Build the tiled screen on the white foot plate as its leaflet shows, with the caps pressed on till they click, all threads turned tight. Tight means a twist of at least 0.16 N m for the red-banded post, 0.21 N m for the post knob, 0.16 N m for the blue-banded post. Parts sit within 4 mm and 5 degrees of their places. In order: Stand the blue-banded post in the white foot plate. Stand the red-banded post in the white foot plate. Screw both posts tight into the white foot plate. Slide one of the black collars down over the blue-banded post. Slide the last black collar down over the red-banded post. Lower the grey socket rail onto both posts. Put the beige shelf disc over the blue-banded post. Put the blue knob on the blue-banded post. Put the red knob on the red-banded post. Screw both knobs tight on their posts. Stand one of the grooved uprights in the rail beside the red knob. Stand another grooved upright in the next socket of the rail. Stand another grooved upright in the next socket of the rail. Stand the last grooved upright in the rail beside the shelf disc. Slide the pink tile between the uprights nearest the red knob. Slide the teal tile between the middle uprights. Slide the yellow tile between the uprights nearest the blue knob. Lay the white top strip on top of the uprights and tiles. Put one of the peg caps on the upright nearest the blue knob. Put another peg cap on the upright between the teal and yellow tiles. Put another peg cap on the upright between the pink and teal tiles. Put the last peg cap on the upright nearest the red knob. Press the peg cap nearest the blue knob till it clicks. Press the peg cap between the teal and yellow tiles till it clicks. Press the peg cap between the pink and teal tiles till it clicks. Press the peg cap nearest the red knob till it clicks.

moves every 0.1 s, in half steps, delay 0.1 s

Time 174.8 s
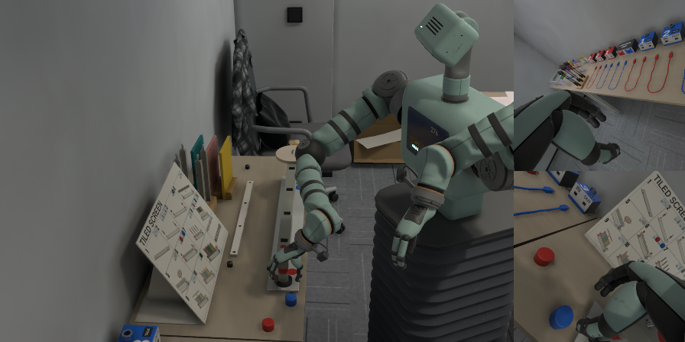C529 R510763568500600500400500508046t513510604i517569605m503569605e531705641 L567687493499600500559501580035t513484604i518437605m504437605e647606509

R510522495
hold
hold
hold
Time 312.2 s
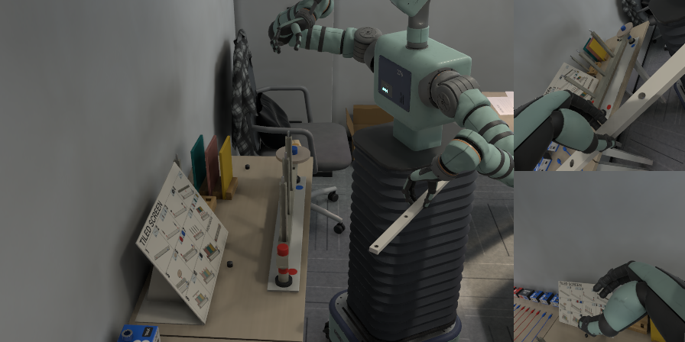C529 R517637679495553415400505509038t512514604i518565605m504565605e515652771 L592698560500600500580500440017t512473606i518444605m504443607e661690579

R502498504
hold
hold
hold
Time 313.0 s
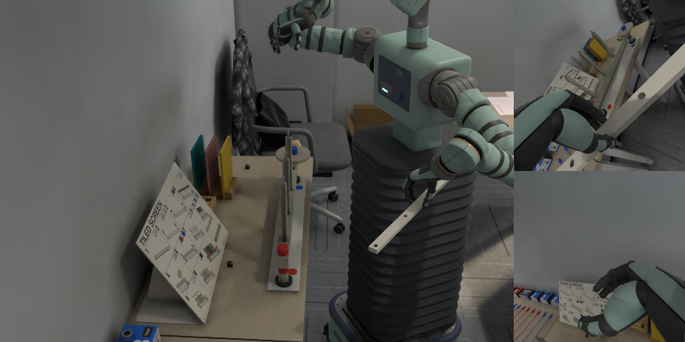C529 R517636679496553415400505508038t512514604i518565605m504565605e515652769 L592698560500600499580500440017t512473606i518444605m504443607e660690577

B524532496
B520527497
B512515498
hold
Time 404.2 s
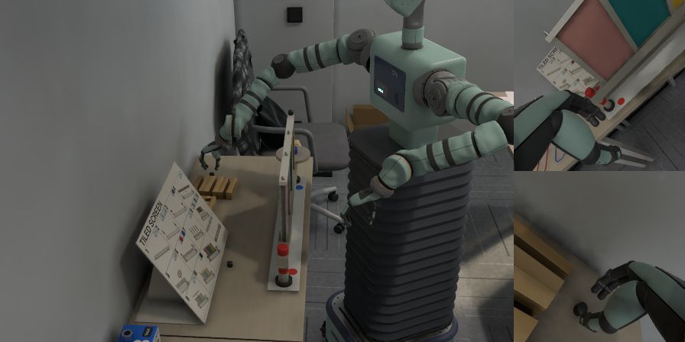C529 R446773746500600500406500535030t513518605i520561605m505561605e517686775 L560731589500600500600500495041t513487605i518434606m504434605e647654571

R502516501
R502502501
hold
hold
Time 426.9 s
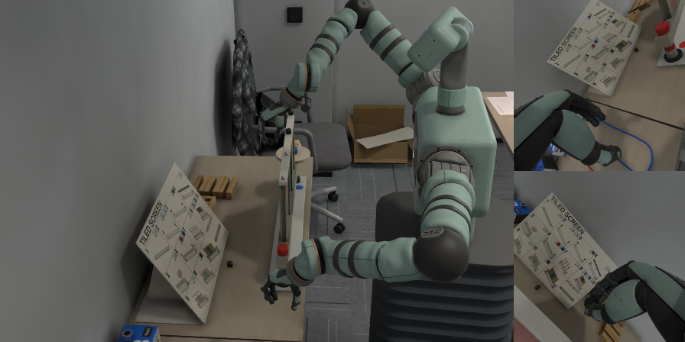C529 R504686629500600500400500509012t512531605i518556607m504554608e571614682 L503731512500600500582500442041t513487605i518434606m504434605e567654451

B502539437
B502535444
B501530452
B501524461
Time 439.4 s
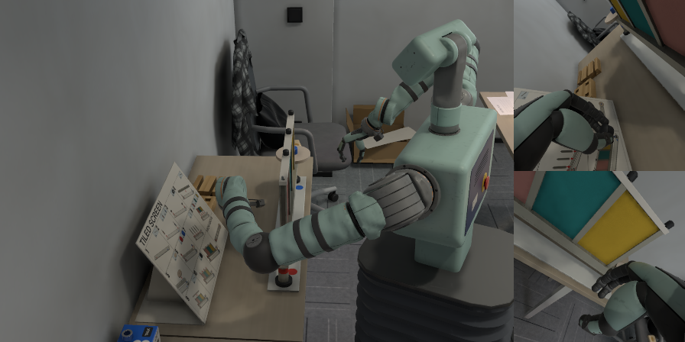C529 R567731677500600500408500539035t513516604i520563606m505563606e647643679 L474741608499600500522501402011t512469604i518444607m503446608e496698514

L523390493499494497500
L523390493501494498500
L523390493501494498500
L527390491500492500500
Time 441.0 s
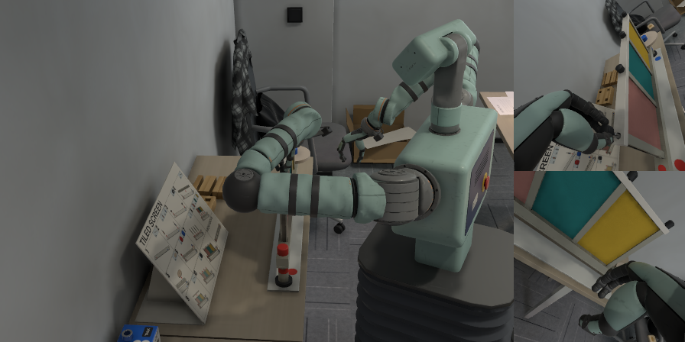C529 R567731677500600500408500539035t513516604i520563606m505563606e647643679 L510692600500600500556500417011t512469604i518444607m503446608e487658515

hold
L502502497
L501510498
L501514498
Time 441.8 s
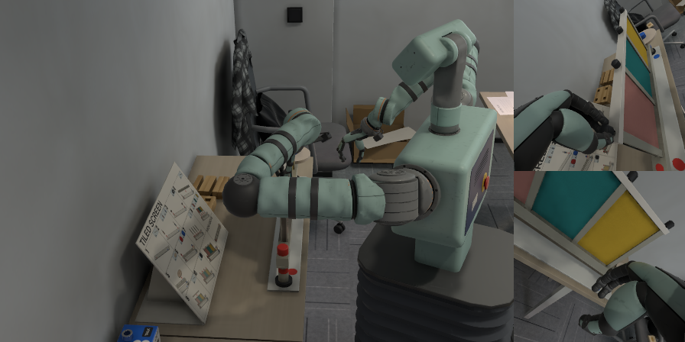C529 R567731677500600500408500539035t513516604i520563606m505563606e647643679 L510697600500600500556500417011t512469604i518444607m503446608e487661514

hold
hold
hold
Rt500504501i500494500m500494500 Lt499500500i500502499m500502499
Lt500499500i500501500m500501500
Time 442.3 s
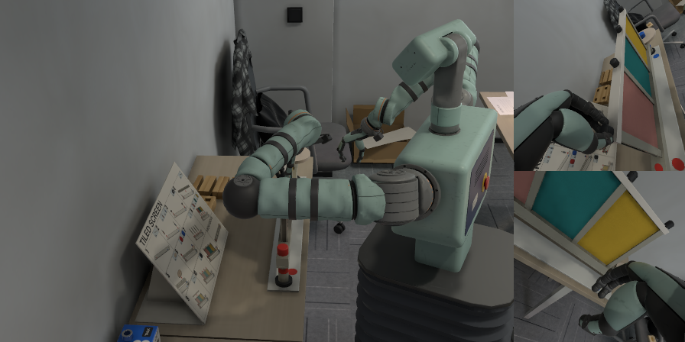C529 R567731677500600500408500539035t513516604i520563606m505563606e647643679 L510698599500600500556500417011t512469604i518444607m503446608e487662514

Rt500505500i500494500m500494500 Lt500501500i500499500m500499500
Rt500502499i500498499m500499499 Lt500501500i499498500m500498500
Rt501510498i499495499m500495498 Lt500502500i499497500m500497500
Rt500502500i500499500m500499500 Lt500502500i499497500m500497500
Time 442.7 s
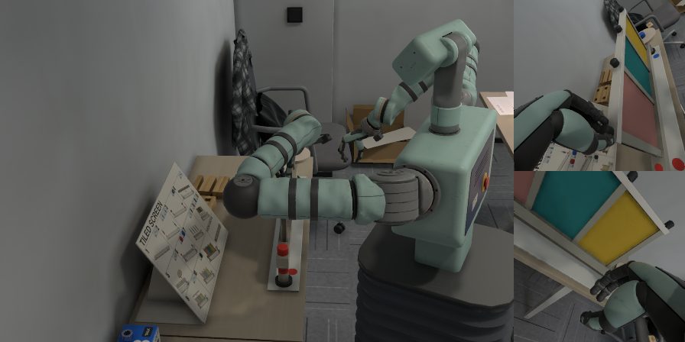C529 R567731677500600500408500539024t513520605i520557605m505557606e647643679 L510698599500600500556500417014t512471605i518443607m503444608e487662514

Rt500506499i500497500m500497500 Lt500508500i500495499m500494499
Rt501515496i499492498m500492498 Lt500512500i501494499m501493498
Rt500498500i500501500m500501500 Li502496499m502495498
Li502499499m502498499
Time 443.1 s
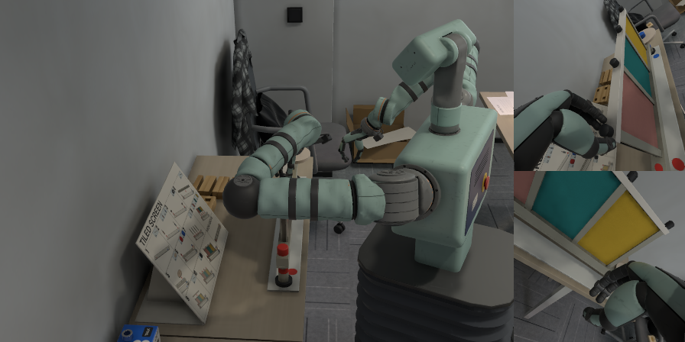C529 R567731677500600500408500539011t513529603i519552605m505553604e647643679 L510698599500600500556500417027t512477605i518438606m503439607e487662514

Rt499491502 Lt501503500m501500499
hold
R498484499 L501486498
R491460504500498500500 L501464498
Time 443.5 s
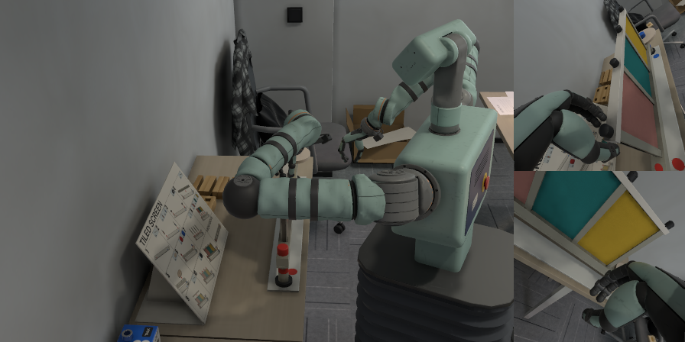C529 R567731677500600500408500539019t513524604i520555605m505556605e647643679 L510698599500600500556500417034t513484605i520437605m505437605e487662514

R483434508500496500500 L489452491
R478412510500496500500 L467454477
R472400511500496500500 L444464465e498502450
R469398512500494500500 L422476454
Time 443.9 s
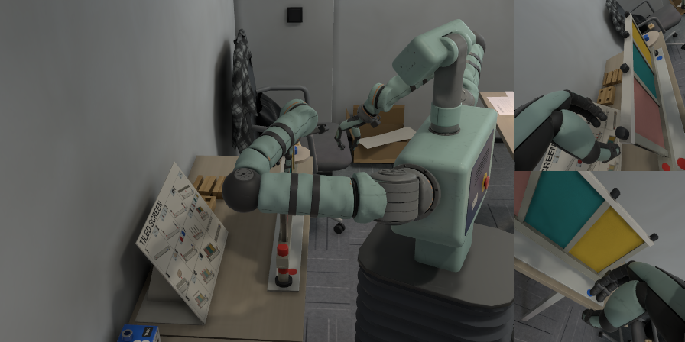C529 R563718680500600500407500537020t513523604i520556605m505556605e651640677 L507689598500600500556500417034t513484605i520437605m505437605e487656511

R462400516500492500500 L412484448
R455406524500492500500 L411486445
R443422531500490500500 L417488440
R431442540500486500500 L425490431
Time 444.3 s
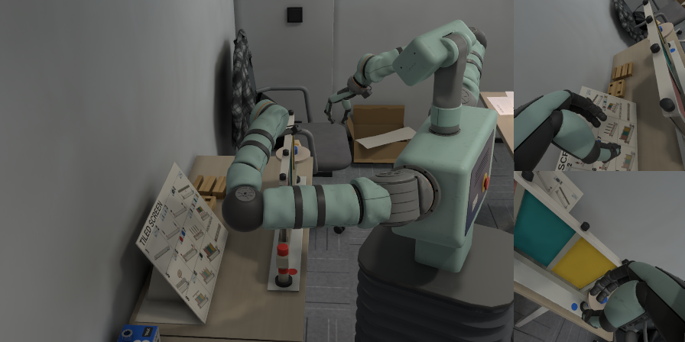C529 R555696684500600500405500532020t513523604i520556605m505556605e649638677 L488685587501600500556500417034t513484605i520437605m505437605e488659496

R421464545502484501500e415474516 L433492421
R412482547501484503500e404480514 L442492415
R411494549502484501500 L450496410
R414500548502484501500 L457502405
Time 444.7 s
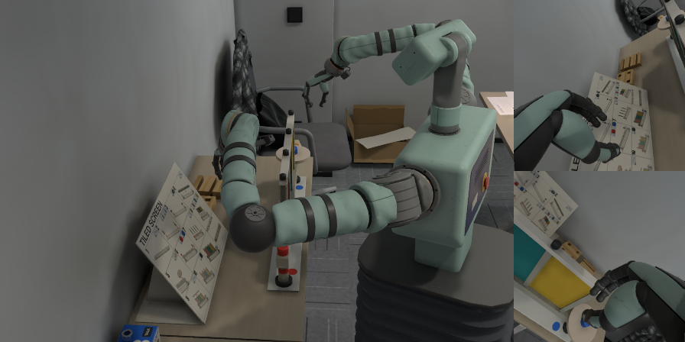C529 R537688694500600499402500520020t513523604i520556605m505556605e632632680 L473684571500600500556500417034t513484605i520437605m505437605e493659479

R430506541502488501500 L467510405
R454514528502492501500 L479524407
R479516515 L492542410
R496508507 L504558420
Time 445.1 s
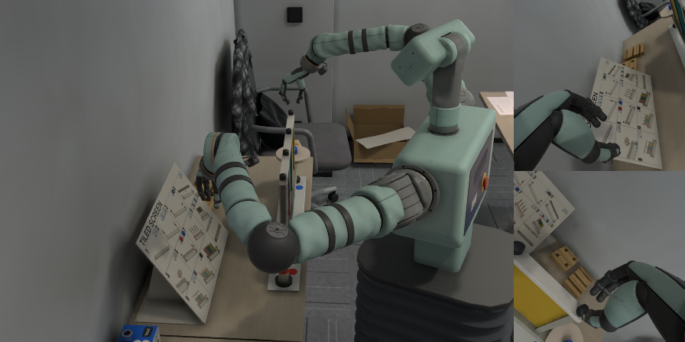C529 R522689703501600500401501511020t513523604i520556605m505556605e614636682 L465686553500600501556500417034t513484605i520437605m505437605e503657462

L516570432
R503498499 L524578442
L528582451
L531586458
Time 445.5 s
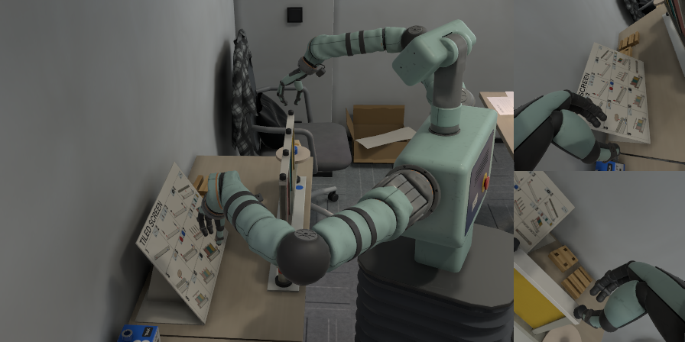C529 R520690704500600500400500510020t513523604i520556605m505556605e612636682 L467700536500600500556500417034t513484605i520437605m505437605e515652451

L531586461500500500500
L531582461
L529570464
L524552473
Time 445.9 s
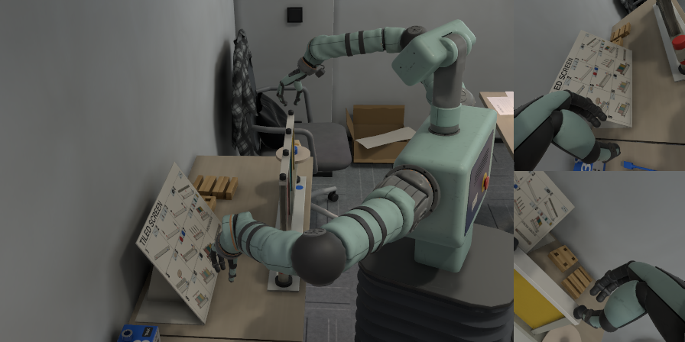C529 R520691704500600500400500510020t513523604i520556605m505556605e612637682 L474722525500600500556500417034t513484605i520437605m505437605e521650447

L515530483
L507510493
hold
hold
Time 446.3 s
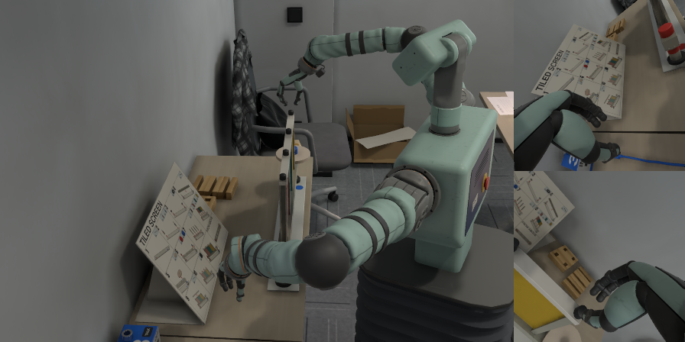C529 R520690704500600500400500510020t513523604i520556605m505556605e612637682 L477731521500600501556500417034t513484605i520437605m505437605e522651446

hold
hold
L502498501
R504496500
hold
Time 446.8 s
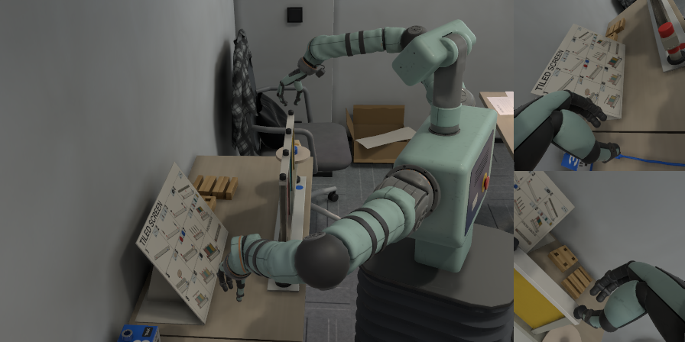C529 R520691704500600500400500510020t513523604i520556605m505556605e612637682 L477731521500600500556500417034t513484605i520437605m505437605e521651446

hold
R503498499
hold
Rt501509500i498491500m498491500
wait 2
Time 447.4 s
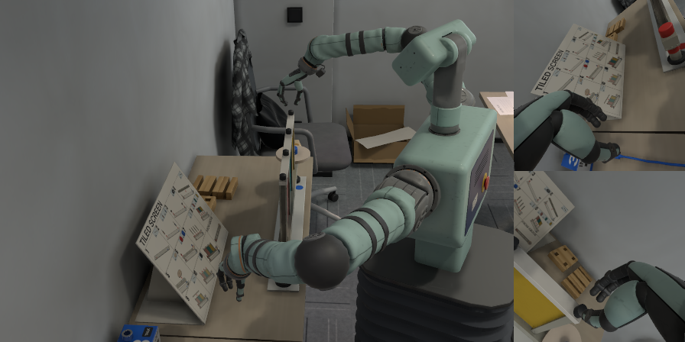C529 R520691704500600500400500510017t513525604i519554605m505554605e612637682 L477731522500600500556500417034t513484605i520437605m505437605e521651446

Rt500503500
hold
hold
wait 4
R503508499
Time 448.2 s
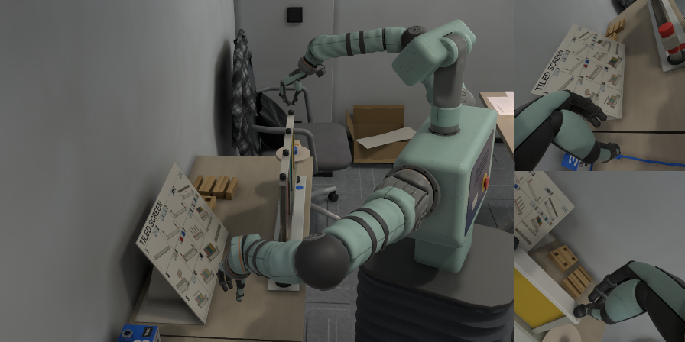C529 R520691704500600500400500510003t513531604i518547605m503547605e612637682 L477731521500600500556500417034t513484605i520437605m505437605e521651446

R502518501
R502518504
R502516504
R500520500
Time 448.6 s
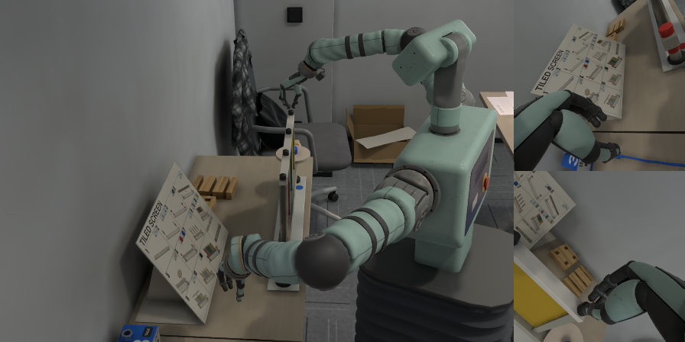C529 R520694705500600500400500510003t513531604i518547605m503547605e612638682 L477731521500600500556500417034t513484605i520437605m505437605e521651446

R500522500
R500524500500498500500
R502532501t499502500m500500501e490508501
R502532504t499503500i500501501m500500503
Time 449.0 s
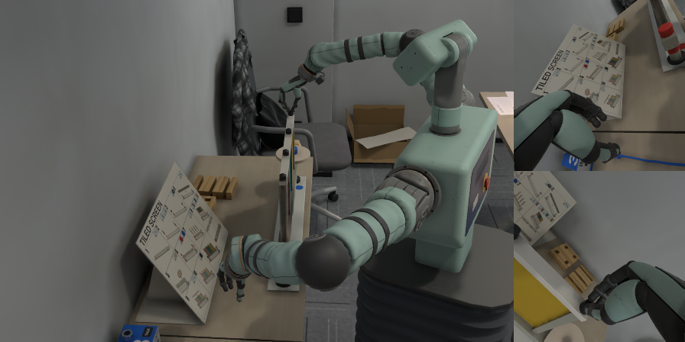C529 R520697705499600500400499510003t514531605i518546605m503547604e611640683 L477731521500600500556500417034t513484605i520437605m505437605e521651446

R501528506t499504500
R503508507t498505499m500499503
R504486500t498506499m501500504
R502474471
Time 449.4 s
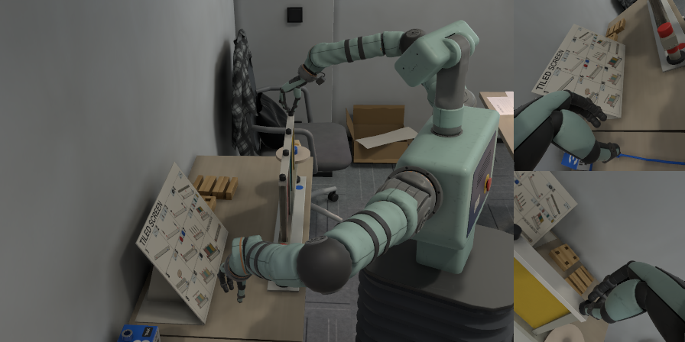C529 R520696704499600501400499509003t513531605i518547606m503546606e611639682 L477731521500600501556500417034t513484605i520437605m505437605e521652446

R497466432t499499499i500499499m500500497
R498472405t499497500m499500497
R494486391e497466486
R490494390m500501500e484464483
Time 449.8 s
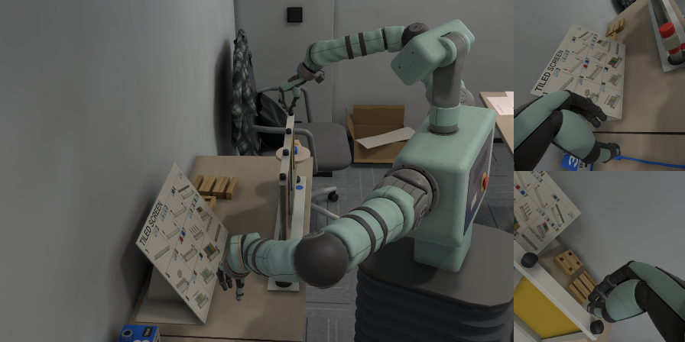C529 R519692692500600500400500509000t511534604i518546605m504546605e614633681 L477731522500600500556500417034t513484605i520437605m505437605e521651446

R490502402
R494516433
R499528467
R500528488
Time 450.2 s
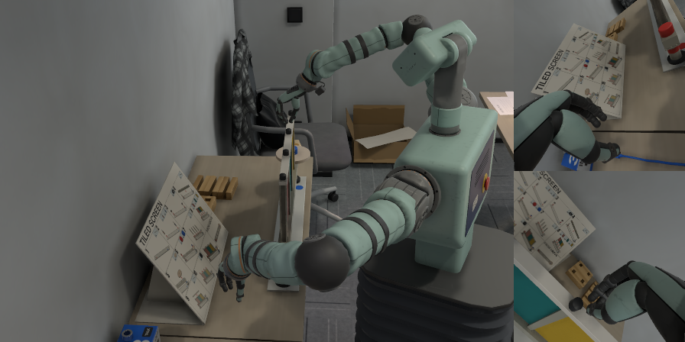C529 R517693671500600501400500509001t511533604i518546605m504547605e610627678 L477731521500600500556500417034t513484605i520437605m505437605e521651446

R501526498
R503526502
R502534504t501499500
R501536506t501499501
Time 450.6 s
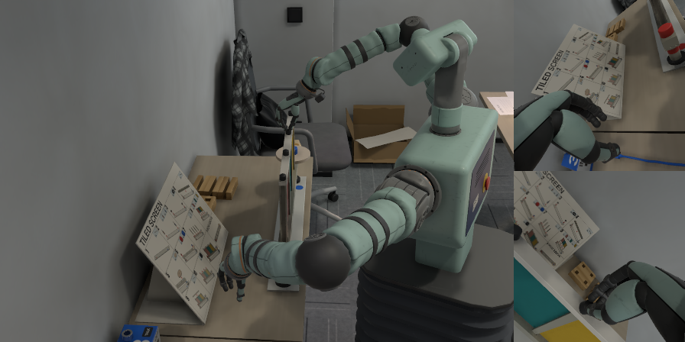C529 R516696670499600501400499509002t511532604i518546605m504547605e608628678 L477730521500600500556500417034t513484605i520437605m505437605e521651446

R500530507t502501500m500500502
R502508508t503502501i500501501m500501504
R506486501t504503500m500499503
R501472472
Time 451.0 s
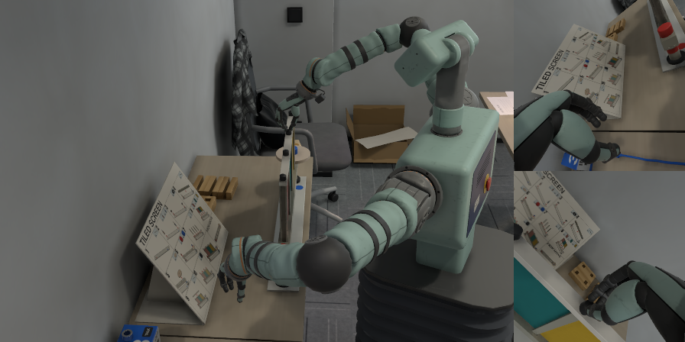C529 R516696669499600501400499509003t511531605i518547605m504547605e608629678 L477731521500600500556500417034t513484605i520437605m505437605e521652446

R497466437t502499499i500499499m500499498
R497474406t500499500e473464476
R494488391m500501499
R492496392
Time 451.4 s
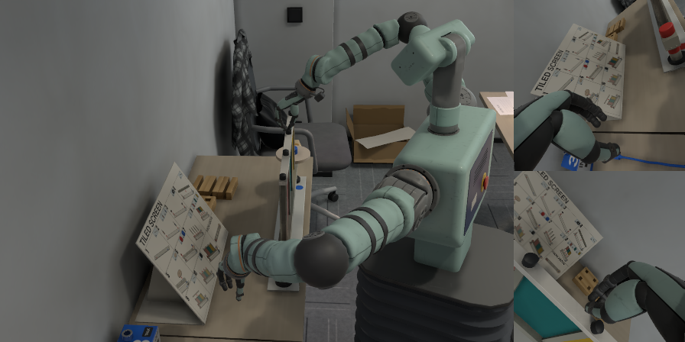C529 R515692657500600500400500509001t514533604i518546605m503546605e606623675 L477731522500600500556500417034t513484605i520437605m505437605e521651446

R490502402
R493514435
R499526467
R503530488
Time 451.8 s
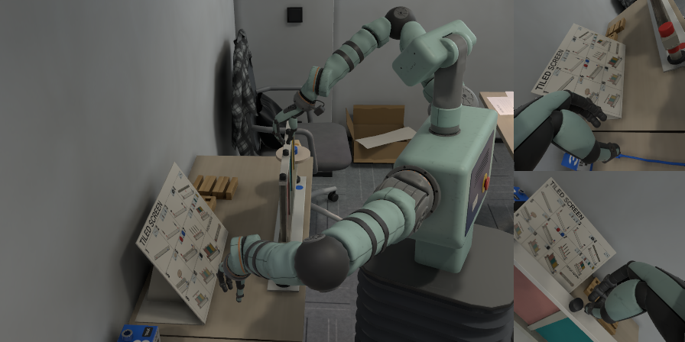C529 R513693637500600501400500509002t514532605i518546605m503547605e595619669 L477731521500600500556500417034t513484605i520437605m505437605e521651446

R503526499
R503526502
R502534504t499500500
R501536506t499499500m500499501
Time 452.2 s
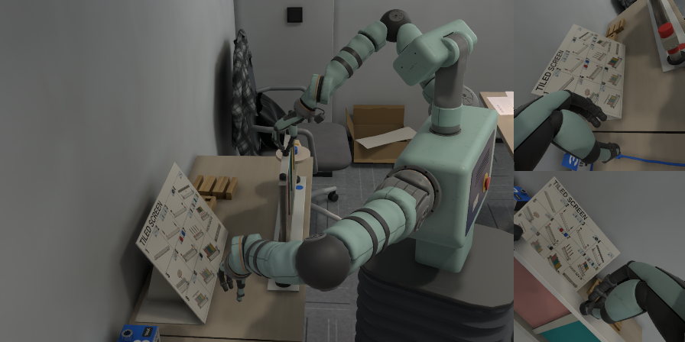C529 R513696635499600501400499509002t514532604i518546605m503547605e593620669 L477730521500600500556500417034t513484605i520437605m505437605e521651446

R497500505500500500500m500498502
Rt499502500i500501501m500497503
Rt499503500m501499503
Rm501501502
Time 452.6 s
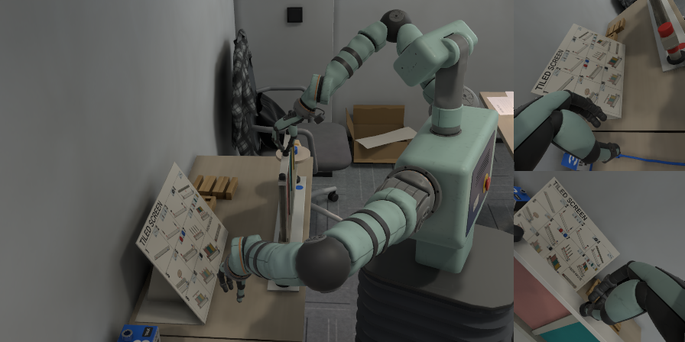C529 R512696635498600501400498509004t513530605i518547605m503546606e593620668 L477731521500600500556500417034t513484605i520437605m505437605e521652446

R506504501t500506499i500499500m501503501
Rt499507498m500505500
Rt499507497m499505498
Rm498505497
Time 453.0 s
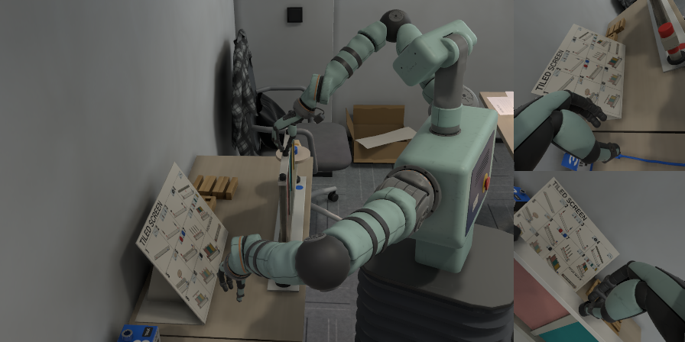C529 R512696635498600501400498509002t513532605i518547606m504547606e593620669 L477731521500600500556500417034t513484605i520437605m505437605e521651446

Rt499503497m498501496
Rt499496501i500499499m500496501
R503494502t498494502
R503482502t498492503i500499498
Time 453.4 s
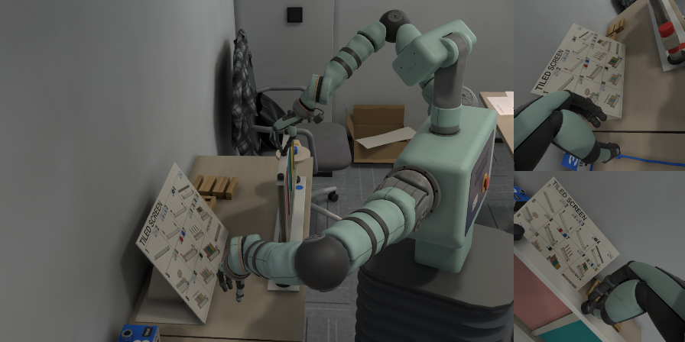C529 R512696635498600501400498509002t512534603i518547606m502550603e593620669 L477731521500600500556500417034t513484605i520437605m505437605e521652446

R503474502t499493503i500500499
R503474502t500500501i500501501
R504480500t501504499
R504490500t501506498
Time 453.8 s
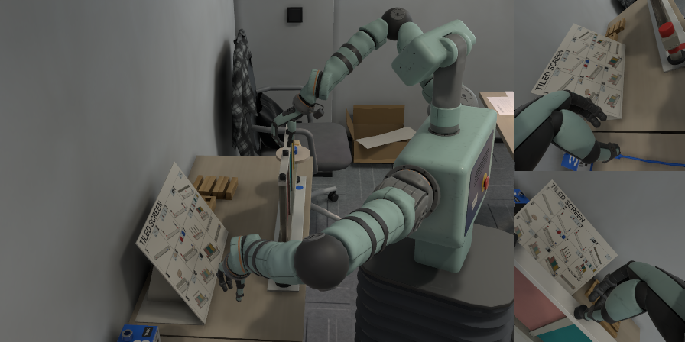C529 R512692635499600501400499509008t511526607i518546604m503547606e594619668 L477731521500600500556500417034t513484605i520437605m505437605e521651446

hold
hold
hold
hold
hold
